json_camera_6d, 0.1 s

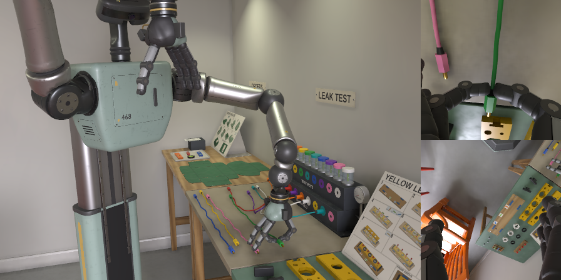R -96 -124 868, 4 98 20, 67 -17 73, 126, tips 0 -75 145, 23 74 147, 0 74 147, -23 74 147. L 225 344 1288, -1 98 18, 97 -3 24, 2, tips 0 12 127, 23 -89 139, 0 -8 130, -23 -90 139. Base. Camera 628, -4 -98 -20
{"right": {"position": [-0.096, -0.124, 0.868], "rotation": [-0.746, -0.105, 0.658, 0.665, -0.171, 0.727], "gripper": 0.126, "thumb": [0.000, -0.075, 0.145], "index": [0.023, 0.074, 0.147], "middle": [0.000, 0.074, 0.147], "ring": [-0.023, 0.074, 0.147]}, "left": {"position": [0.225, 0.344, 1.288], "rotation": [-0.244, -0.177, 0.953, 0.970, -0.035, 0.242], "gripper": 0.002, "thumb": [0.000, 0.012, 0.127], "index": [0.023, -0.089, 0.139], "middle": [0.000, -0.008, 0.130], "ring": [-0.023, -0.090, 0.139]}, "base": [0.000, 0.000, 0.000]}

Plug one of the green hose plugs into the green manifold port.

{"right": {"position": [-0.096, -0.124, 0.868], "rotation": [-0.746, -0.104, 0.658, 0.665, -0.172, 0.727], "gripper": 0.126, "thumb": [0.000, -0.075, 0.145], "index": [0.023, 0.074, 0.147], "middle": [0.000, 0.074, 0.147], "ring": [-0.023, 0.074, 0.147]}, "left": {"position": [0.224, 0.324, 1.284], "rotation": [-0.244, -0.179, 0.953, 0.970, -0.033, 0.242], "gripper": 0.000, "thumb": [0.000, 0.008, 0.125], "index": [0.023, -0.082, 0.143], "middle": [0.000, 0.000, 0.125], "ring": [-0.023, -0.089, 0.140]}, "base": [0.000, 0.000, 0.000]}
